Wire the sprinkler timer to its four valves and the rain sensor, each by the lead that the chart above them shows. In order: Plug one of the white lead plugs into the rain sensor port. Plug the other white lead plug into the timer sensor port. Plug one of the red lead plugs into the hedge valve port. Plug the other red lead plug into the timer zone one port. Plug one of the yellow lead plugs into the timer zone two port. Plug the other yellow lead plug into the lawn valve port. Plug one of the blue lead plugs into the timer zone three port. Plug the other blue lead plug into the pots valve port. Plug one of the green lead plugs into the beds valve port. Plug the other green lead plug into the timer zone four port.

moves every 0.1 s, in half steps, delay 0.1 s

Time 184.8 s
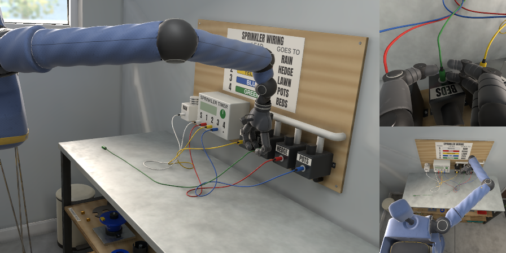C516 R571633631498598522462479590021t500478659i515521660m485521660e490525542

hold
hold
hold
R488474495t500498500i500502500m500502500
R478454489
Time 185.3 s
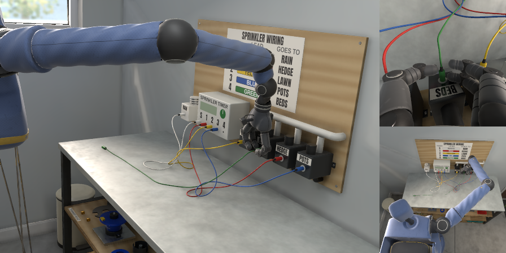C516 R570633631498598522462479590020t500478658i515521660m485521660e490525541

R462452479
R444466470
R423478463500498500500
R407488467500496500500e471502427
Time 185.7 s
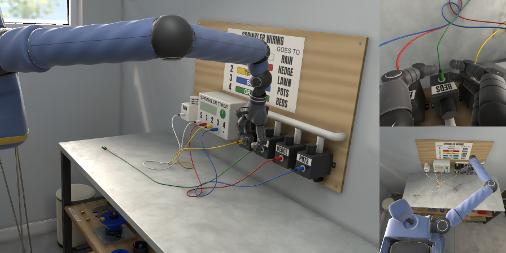C516 R562624626499598522461480590024t500477658i515523660m485523660e485523528

R398492494498488501500
R397492528498480501500
R402496555496476502500
R410496569496474502500e512490532
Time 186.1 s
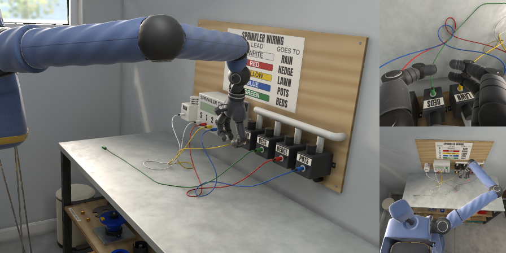C516 R541623627498598521452481586024t500476658i515523660m485523660e482522522

R413498576497474499500e515490537
R415496575497472499500e517488545
R416496573497472499500e518488547
R417496574497472499500e519490553
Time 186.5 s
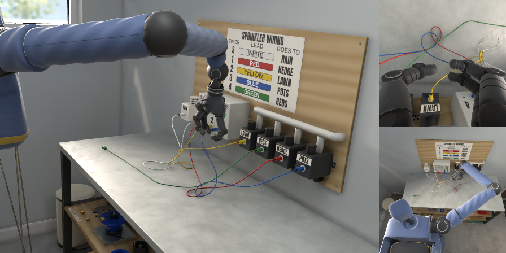C516 R523623643495598518436484575024t500476658i515523660m485523660e485518531

R415496575497470499500e519490558
R415496575499468498500e518492561
R415494575499468498500e517488563
R417496574499470498500e515486569
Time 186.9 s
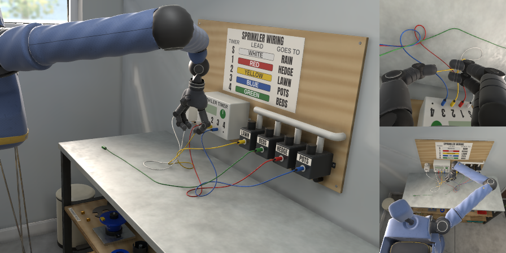C516 R505623659494599515420486559024t500476658i515523660m485523660e489515544

R417496574499468498500e513486574
R416496573499466498500
R414494574499468498500
R414496574499468498500e508488586
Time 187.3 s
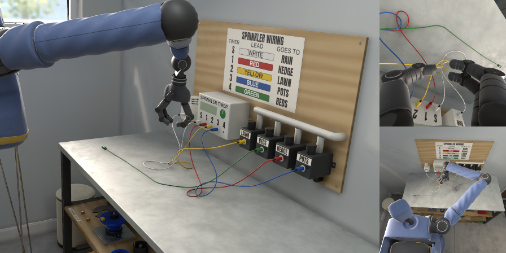C516 R487622674493599512408489538024t500476658i515523660m485523660e491512562

R417496574499468498500e505486588
R415496575500466496500e503490589
R414496574500466496500e499490590
R416496573501468497500e496492592
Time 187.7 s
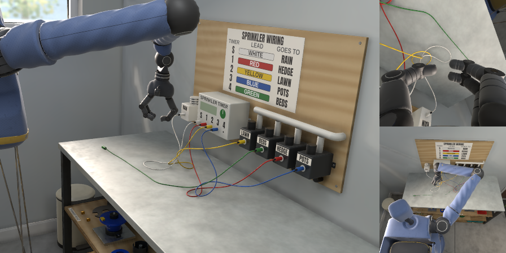C516 R470622691493599509401492514024t500476658i515523660m485523660e492508583

R416496573501468497500e491490592
R416496573501468497500e488492594
R415496575501468497500e484492596
R417496574501470497500e482494595
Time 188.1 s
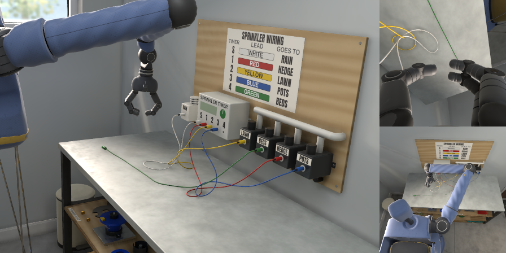C516 R452622706493600507401494490024t500476658i515523660m485523660e489505605

R416496573501470497500e477494595
R414496574503470496500e471494596
R414496574503472496500e469496593
R416496573503472496500e466500592
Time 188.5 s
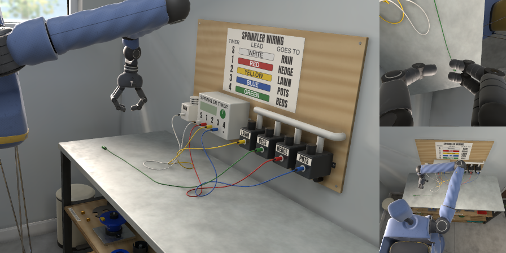C516 R435621722494600506405497468024t500476658i515523660m485523660e482502626

R418498572502474499500e463498589
R419500569502476499500
R428510562504478498500
R437526553504480498500
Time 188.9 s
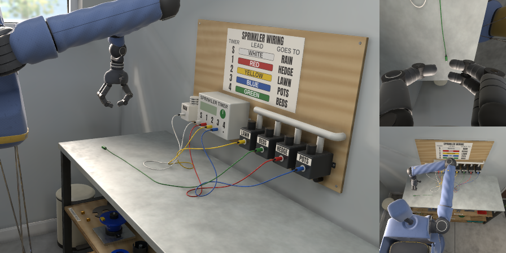C516 R417622738494600506413498451024t500476658i515523660m485523660e473502646

R455546539504484498500
R469562527502486499500
R483574515502492499500e494546532
R491578505
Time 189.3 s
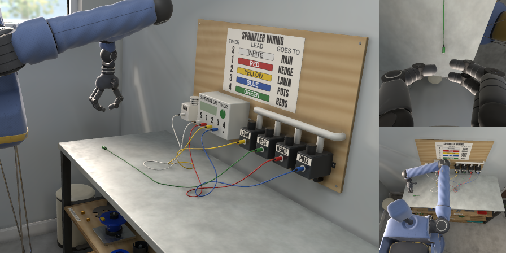C516 R409633746495600506419499441024t500476658i515523660m485523660e469510656

R496578500
R497574499
R497560499
R497542499
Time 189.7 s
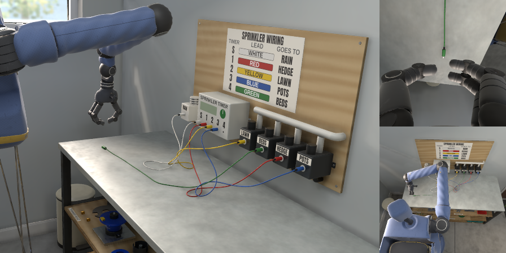C516 R409651746495600507420500441024t500476658i515523660m485523660e470521659

R496518502
hold
R497498499
hold
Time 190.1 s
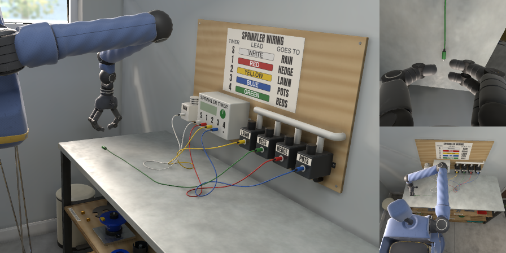C516 R409654746495600507420500441024t500476658i515523660m485523660e470523660

hold
hold
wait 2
R496500500
hold
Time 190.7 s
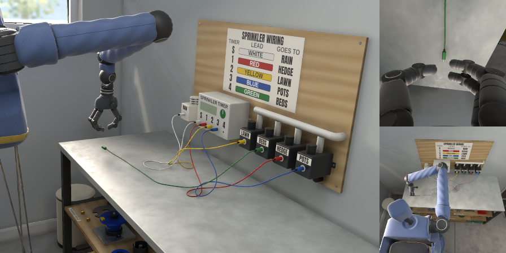C516 R409654746495600507420500441024t500476658i515523660m485523660e470523660

hold
hold
R498520496e501512502
R499542494e499528507
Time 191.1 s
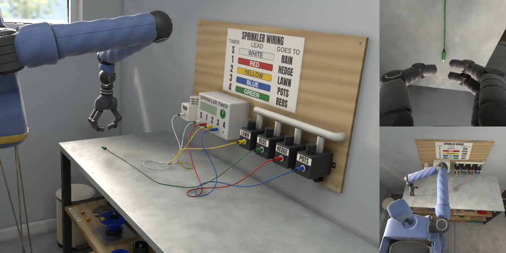C516 R409656745495600507420500441024t500476658i515523660m485523660e470524660

R499558494e505544504
R501560493500498500500e503544505
R501554493
R500540496
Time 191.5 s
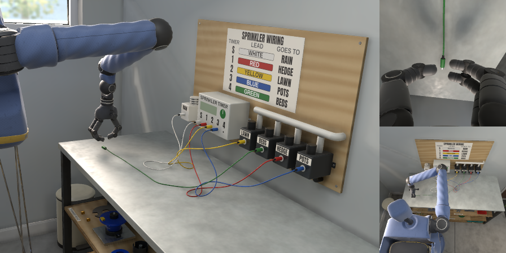C516 R409668744495600506420500440024t500476658i515523660m485523660e470532661

R496532497
R496526497
R497524499
R497524499
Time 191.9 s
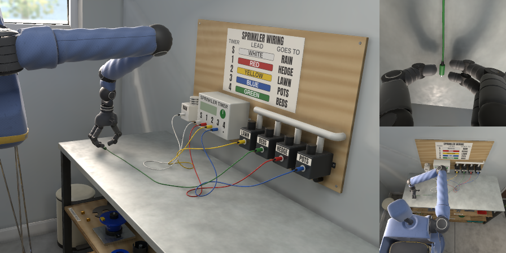C516 R409675743495600507420500440024t500476658i515523660m485523660e471537662

R497522499
R498516501t500505500i500496500m500496500
R498508501t500506500i500495500m500495500
R498504501m500495500
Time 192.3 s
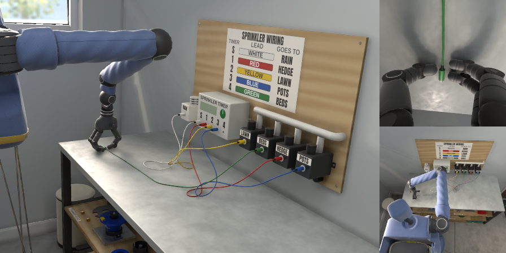C516 R409679743495600507420500440017t500480658i515520659m485520660e470539662

Rt500503500i500496501m500495500
Rt500502500i500496501m500495500
Rt500502500m500495500
Rt500499500i500497501m500499500
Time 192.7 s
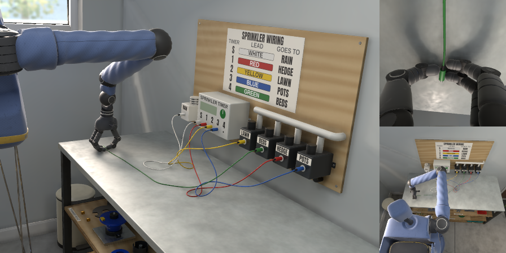C516 R409679743495600507420500440009t500483658i515515659m485515660e470540662

Rt500498500i500497501m500501500
Ri500497501
Ri500497502
Ri500497502
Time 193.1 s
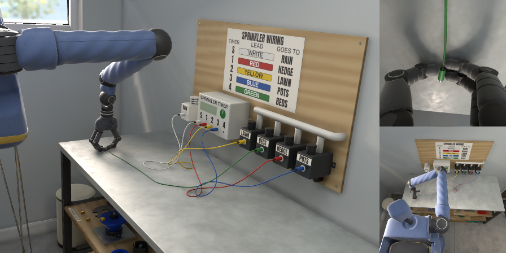C516 R409679743495600507420500440009t500481658i515511659m485515660e470540662

Ri500497502
Ri500496501
Ri500496501
Ri500496501
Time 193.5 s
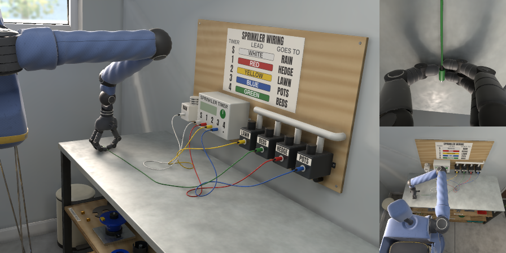C516 R409679743495600507420500440008t500481658i515508659m485516660e470540662

Ri500496501
Ri500496501
Rt500504499i500499500m500497499
Rt500511495i500494497m500491496
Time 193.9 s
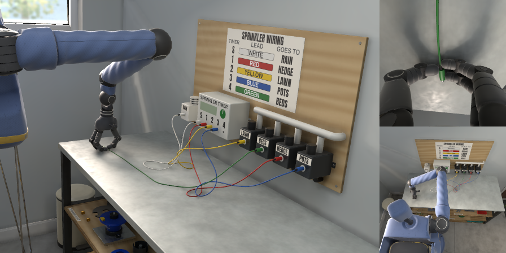C516 R409679743495600507420500440007t500481659i515505659m485516660e470540662

R498502501t500517490i500489493m500486492
R498500501t500518489i500487492m500485492
R497496499t500517490
R497494499
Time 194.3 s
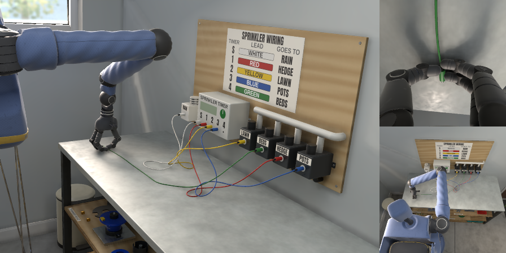C516 R409679743495600507420500440001t500485657i515504658m485514660e470540662

R497488499t500514493i500490495m500487494
R496482502t500512494i500491496m500489495
R496472502m500488494
R497466499i500490495e499476498
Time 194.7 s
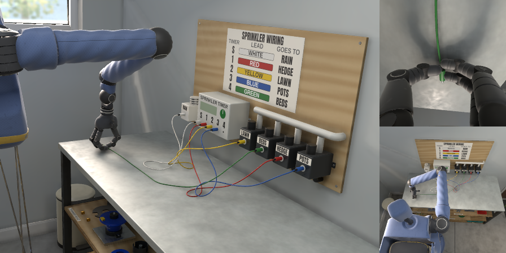C516 R409675743495600507420500440001t500485658i515505659m485514660e471537662

R497462499
R497464499
R498470501
R498478501
